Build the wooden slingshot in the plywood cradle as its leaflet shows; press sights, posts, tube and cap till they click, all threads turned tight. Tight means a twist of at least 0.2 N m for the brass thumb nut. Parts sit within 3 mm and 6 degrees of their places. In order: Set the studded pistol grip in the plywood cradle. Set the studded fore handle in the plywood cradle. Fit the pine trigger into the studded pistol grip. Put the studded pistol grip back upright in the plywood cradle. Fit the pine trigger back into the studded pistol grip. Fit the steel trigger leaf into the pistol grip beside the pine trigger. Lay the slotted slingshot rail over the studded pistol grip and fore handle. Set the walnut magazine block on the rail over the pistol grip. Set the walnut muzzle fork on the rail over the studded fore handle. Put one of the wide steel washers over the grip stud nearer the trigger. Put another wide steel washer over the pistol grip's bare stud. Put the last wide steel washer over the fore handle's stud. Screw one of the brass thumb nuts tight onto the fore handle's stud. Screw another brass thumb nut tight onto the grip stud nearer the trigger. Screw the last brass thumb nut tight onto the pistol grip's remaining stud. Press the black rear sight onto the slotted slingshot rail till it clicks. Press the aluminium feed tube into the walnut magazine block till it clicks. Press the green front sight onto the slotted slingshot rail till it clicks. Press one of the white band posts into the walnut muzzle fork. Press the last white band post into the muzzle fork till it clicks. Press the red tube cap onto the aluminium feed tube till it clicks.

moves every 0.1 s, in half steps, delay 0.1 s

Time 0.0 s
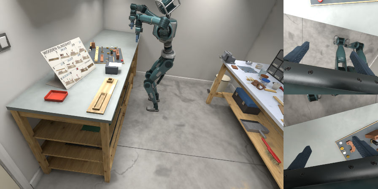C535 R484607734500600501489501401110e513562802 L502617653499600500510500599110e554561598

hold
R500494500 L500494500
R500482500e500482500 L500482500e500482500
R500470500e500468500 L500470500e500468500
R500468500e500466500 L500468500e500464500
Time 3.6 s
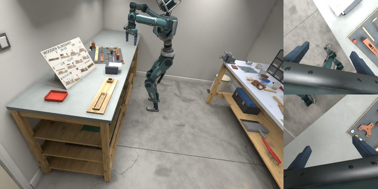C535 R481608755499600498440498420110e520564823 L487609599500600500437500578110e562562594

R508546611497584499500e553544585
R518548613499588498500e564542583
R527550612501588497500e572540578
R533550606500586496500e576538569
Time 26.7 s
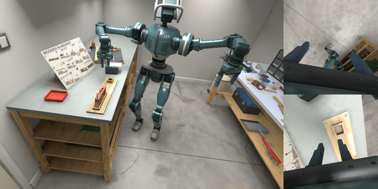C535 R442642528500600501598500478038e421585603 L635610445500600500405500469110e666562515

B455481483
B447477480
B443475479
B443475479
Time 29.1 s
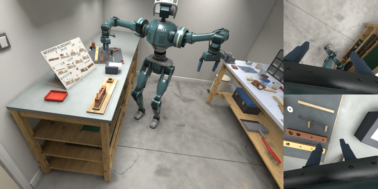C535 R423642624500600500550500413048e441587699 L623609488500600500402500481110e662562551

R434500612500574500500e552506564
R434500612500574500500e548508553
R436502611502574499500e542506543
R436502611500572500500e538506536
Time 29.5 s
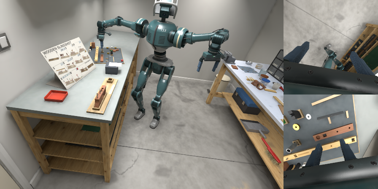C535 R409642648500600500497500400048e451588712 L623609488500600500402500481110e662563551

R434502612500572500500e531506528
R434502612500574500500
R434502612500574500500
R434502612500574500500
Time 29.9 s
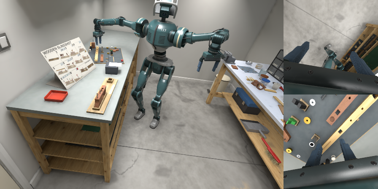C535 R395643672500600500446500416048e456589716 L623609488500600500402500481110e662562551

R434502612500574500500e494504494
R433502610502572499500
R434502607502572499500
R439502597501566502500
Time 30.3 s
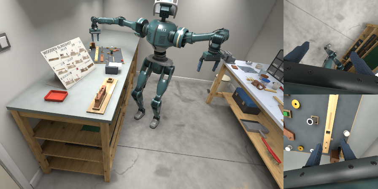C535 R381643696501600499410501456048e453589713 L623609488500600500402500481110e662562551

R447500583501556502500
R462500560501540502500
R473502537501526502500
R485500518
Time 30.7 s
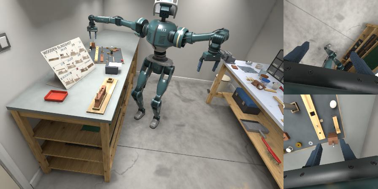C535 R372643712500600499400500493048e446588706 L623609488500600500402500481110e662562551

hold
R499500498502500499500
hold
hold
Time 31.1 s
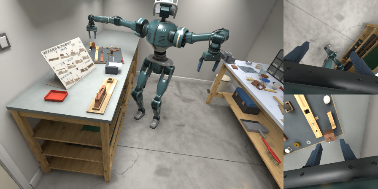C535 R371643713500600500400500496048e445587705 L623609488500600500402500481110e662562551

hold
hold
R503512501
R505524504
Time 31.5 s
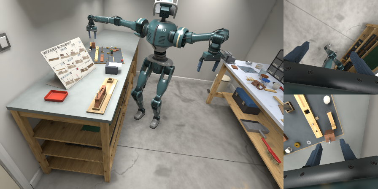C535 R371644713500600500400500496048e446588705 L623609488500600500402500481110e662562551

R505534504500502500500
R501536502
R499536498
R499536498
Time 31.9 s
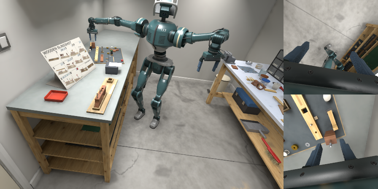C535 R371652714500600500400500497048e446588705 L623609488500600500402500481110e662562551

R500538500
R500536500
R500534500
R500528500
